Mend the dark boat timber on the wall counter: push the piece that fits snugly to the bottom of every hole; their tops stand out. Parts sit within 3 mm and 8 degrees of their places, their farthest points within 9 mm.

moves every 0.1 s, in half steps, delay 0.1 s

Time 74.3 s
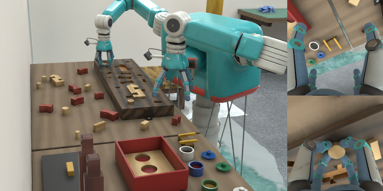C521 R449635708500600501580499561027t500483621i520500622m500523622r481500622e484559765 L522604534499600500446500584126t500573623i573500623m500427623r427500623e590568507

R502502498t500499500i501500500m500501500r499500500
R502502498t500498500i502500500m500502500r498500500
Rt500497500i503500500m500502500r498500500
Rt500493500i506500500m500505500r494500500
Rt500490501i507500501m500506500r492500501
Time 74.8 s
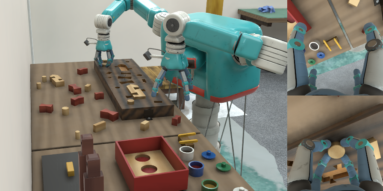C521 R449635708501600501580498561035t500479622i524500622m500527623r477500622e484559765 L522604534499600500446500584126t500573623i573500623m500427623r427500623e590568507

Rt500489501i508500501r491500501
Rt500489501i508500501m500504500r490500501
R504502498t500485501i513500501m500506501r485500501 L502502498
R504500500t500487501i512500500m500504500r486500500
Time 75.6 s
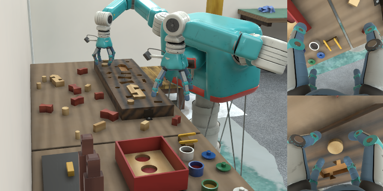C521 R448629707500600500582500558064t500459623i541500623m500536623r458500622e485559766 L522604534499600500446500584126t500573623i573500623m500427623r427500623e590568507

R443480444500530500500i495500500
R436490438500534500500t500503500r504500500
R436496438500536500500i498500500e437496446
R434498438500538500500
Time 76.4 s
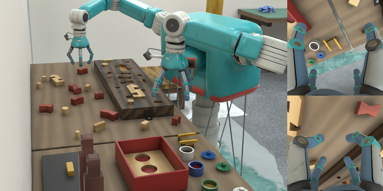C521 R420626682500600500600500509058t500464623i536500623m500536623r464500623e459559740 L522604534499600500446500584126t500573623i573500623m500427623r427500623e590568507

R433500440500536500500e460508430
R433500440500538502500e465506426
R436498438500538502500
R435500440500536502500
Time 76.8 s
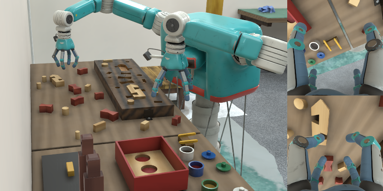C521 R405626669501600500598499481058t500464623i536500623m500536623r464500623e451560723 L522604534499600500446500584126t500573623i573500623m500427623r427500623e590568507

R435502440500536502500
R435506442500536502500
R445514449500530502500
R457520462500524502500
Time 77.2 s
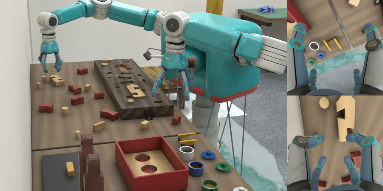C521 R391628657501600500591499458058t500464623i536500623m500536623r464500623e446565703 L522604534499600500446500584126t500573623i573500623m500427623r427500623e590568507

R476522478500516502500
R491520489
R498512496500502500500
R502504500
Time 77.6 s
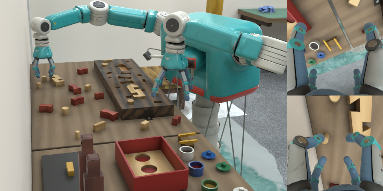C521 R387632654500600500587500451058t500464623i536500623m500536623r464500623e446570696 L522604534499600500446500584126t500573623i573500623m500427623r427500623e590568507

hold
hold
hold
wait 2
R506498501
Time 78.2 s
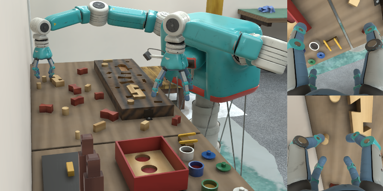C521 R388632654501600500587500451058t500464623i536500623m500536623r464500623e446570696 L522604534499600500446500584126t500573623i573500623m500427623r427500623e590568507

hold
hold
hold
R494518497t500508500i493500500m500493500r507500500
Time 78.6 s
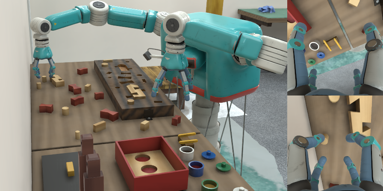C521 R388632654501600500587500451058t500464623i536500623m500536623r464500623e446569696 L522604534499600500446500584126t500573623i573500623m500427623r427500623e590568507

R488536495500500502500t500512500i488500500m500488500r512500500
R490544495t500512500i488500500m500488500r512500500
R496536498t500506500i489500500m500489500r511500500
R500526498t500505500i495500500m500495500r505500500
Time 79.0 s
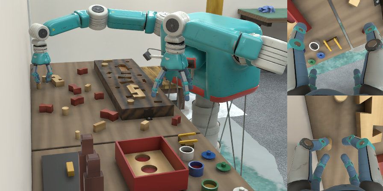C521 R385640653500600500587500451034t500477623i524500623m500524623r476500623e445575693 L522604534499600500446500584126t500573623i573500623m500427623r427500623e590568507

R502516498t500502500i497500500
R504508498t500510496i487500495m500487495r512500495
Rt500520490i474500485m500474485r527500485
R504500500t500525485i469500478m500468478r534500477
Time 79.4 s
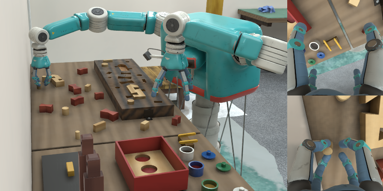C521 R385642653500600500587500451016t500481622i510500618m500510618r480500622e445576692 L522604534499600500446500584126t500573623i573500623m500427623r427500623e590568507

Rt500520488i482500487m500482487r529500481
Rt500516491i493500496m500492495r525500486
Rt500512494i496500498m500495497r522500488
Rt500511495i498500499m500497499r520501490
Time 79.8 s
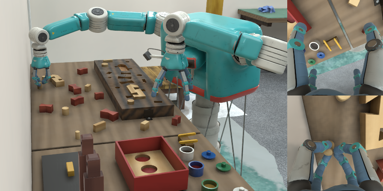C521 R385643653500600500587500451011t500482622i506500616m500506616r480500622e445576692 L522604534499600500446500584126t500573623i573500623m500427623r427500623e590568507

R510494501t500510495i498500499r519501490
R516490503m500497499r518501491
R531492507t500510495i499500500m500498499r516501492
R543498512t500510495m500499499r515501493
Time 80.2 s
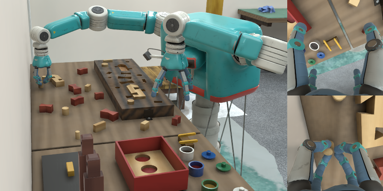C521 R388641654500600500587500451013t500481622i507500617m500507617r480500622e445574697 L522604534499600500446500584126t500573623i573500623m500427623r427500623e590568507

R539504510i499500500r515501493
R528506505m500499499r515501493
R514504501r515501493
Ri498500499m500498499r516501493
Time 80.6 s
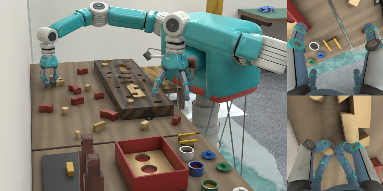C521 R394642655500600500587500451014t500480622i507500617m500508617r480500622e445571703 L522604534499600500446500584126t500573623i573500623m500427623r427500623e590568507

Rr516501492
Rr516501492
Rt500508497i499500499r512501495
Rt500503499m500499500r504500499
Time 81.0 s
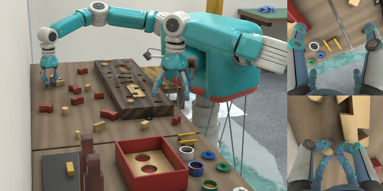C521 R394642655500600500587500451015t500480623i507500617m500508617r480500622e445571703 L522604534499600500446500584126t500573623i573500623m500427623r427500623e590568507

Rt500499500i501500500m500501500r499500500
Rt500499499i502500500m500502500r498500500
Rt500498499i504500500m500504500r497500499
Rt500497500i505500501m500505501r496500500
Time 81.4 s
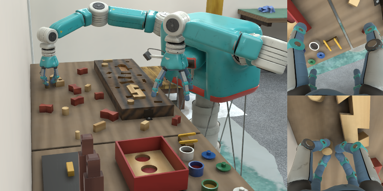C521 R394642655500600500587500451019t500477623i509500617m500510617r477500622e445571703 L522604534499600500446500584126t500573623i573500623m500427623r427500623e590568507

Rt500490500i516500504m500515504r490500500
Ri517500505m500516505r491500501
Rt500495500i515500504m500515504r495500501
Ri511500503
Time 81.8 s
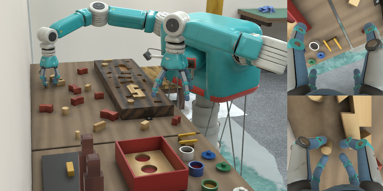C521 R394642655500600500587500451044t500468623i525500621m500525622r469500623e445571703 L522604534499600500446500584126t500573623i573500623m500427623r427500623e590568507

Ri508500502m500505501
Ri507500502m500503501
Ri504500501
Ri502500500
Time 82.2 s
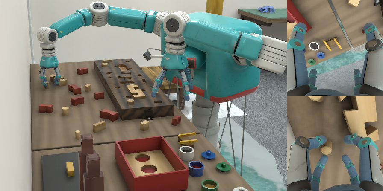C521 R394642655500600500587500451048t500468623i533500624m500530623r469500623e445571703 L522604534499600500446500584126t500573623i573500623m500427623r427500623e590568507

R502496500m500501500
R502486500i499500500
R504472498i498500500
R504458498
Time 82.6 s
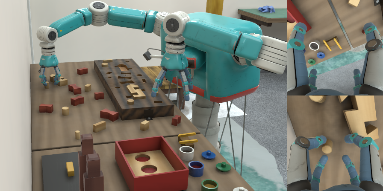C521 R393640655500600500587500451049t500468623i532500623m500531623r469500623e445570703 L522604534499600500446500584126t500573623i573500623m500427623r427500623e590568507

R500448498
R492452497
R486464497
R484482495
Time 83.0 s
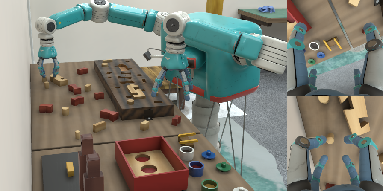C521 R391630655500600500587500451049t500468623i531500623m500531623r469500623e446567702 L522604534499600500446500584126t500573623i573500623m500427623r427500623e590568507

R488494497
R494500499502500500500
hold
hold
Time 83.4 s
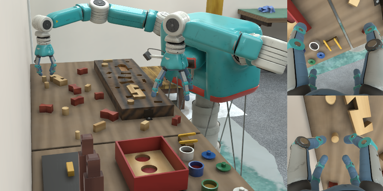C521 R389629655500600500587500451049t500468623i531500623m500531623r469500623e446567699 L522604534499600500446500584126t500573623i573500623m500427623r427500623e590568507

hold
R502514498t500504500i494500500m500495500r506500500
R504532498498500500500
R504542498t500504501i494500500m500495500r506500500
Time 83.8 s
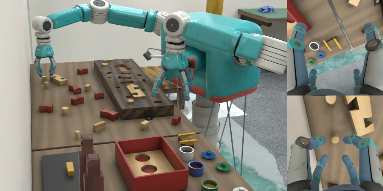C521 R389633655500600500587500451043t500471623i528500624m500528623r472500623e446569699 L522604534499600500446500584126t500573623i573500623m500427623r427500623e590568507

R504542500t500504501i494500500m500495500r506500500
R504534498t500505500i494500500m500495500r506500500
R504528498t500506500i494500500m500495500r506500500
R502518498t500506500i494500500m500494500r506500500
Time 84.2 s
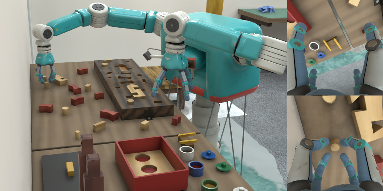C521 R389641655500600500587500451031t500478624i520500624m500522623r480500624e445573699 L522604534499600500446500584126t500573623i573500623m500427623r427500623e590568507

R502512498t500506500i494500500m500494500r506500500
Rt500506500i494500500m500494500r506500500
R504500500t500506500i494500500m500494500r506500500
Rt500506499i493500499m500494499r507500499
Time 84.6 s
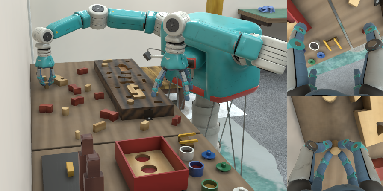C521 R389642654500600500587500451019t500484624i516500624m500516624r484500624e445574699 L522604534499600500446500584126t500573623i573500623m500427623r427500623e590568507

Rt500503499i497500498m500498499r503500498
Rt500513492i479500487m500480488r521500487
Rt500525483i464500471m500465473r536500471
Rt500531474i457500457m500458459r543500457
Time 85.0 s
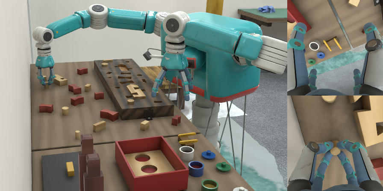C521 R389642655500600500587500451014t500487623i514500623m500514623r486500623e445574699 L522604534499600500446500584126t500573623i573500623m500427623r427500623e590568507

Rt500530475i458500458m500459460r542500458
R504496500m500460461
R504478500t500529476i459500459r541500459
R506456499
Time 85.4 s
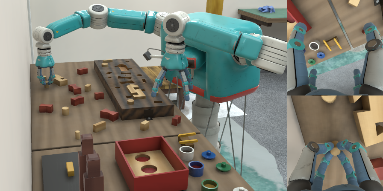C521 R389640655500600500587500451013t500487622i513500623m500514622r487500623e445573699 L522604534500600500446500584126t500573623i573500623m500427623r427500623e590568507

R519436494500496500500
R535426487500492500500
R564438480500488500500e510452539
R593460473500484500500
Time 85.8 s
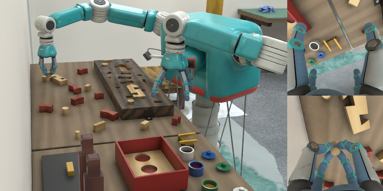C521 R397627652500600500590500456013t500487622i513500623m500514622r487500623e447564704 L522604534500600500446500584126t500573623i573500623m500427623r427500623e590568507

R607480470500482500500
R609492468500482500500
R610498466500480500500
R610500466500480498500
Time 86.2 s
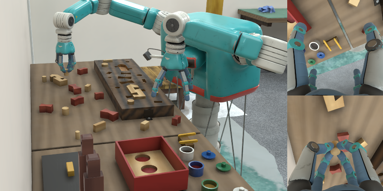C521 R419624646499600500595501469013t500487622i513500623m500514622r487500623e449557709 L522604534500600500446500584126t500573623i573500623m500427623r427500623e590568507

R610500466500480498500
R608500466500480500500
R610500466500480500500
R610498466500480498500e505484488
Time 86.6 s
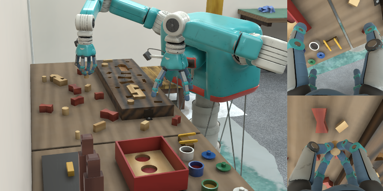C521 R443624639499600500599501483013t500487622i513500623m500514622r487500623e449555707 L522604534500600500446500584126t500573623i573500623m500427623r427500623e590568507

R609500468500480498500
R605500468500482500500
R591498472500484500500
R570500478500486500500
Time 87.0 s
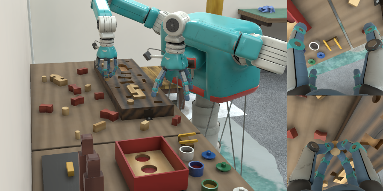C521 R464624633500600500600500497013t500487622i513500623m500514622r487500623e450551698 L522604534499600500446500584126t500573623i573500623m500427623r427500623e590568507

R548500484500492500500
R529500489500496498500
R514500495500498498500
R506500499
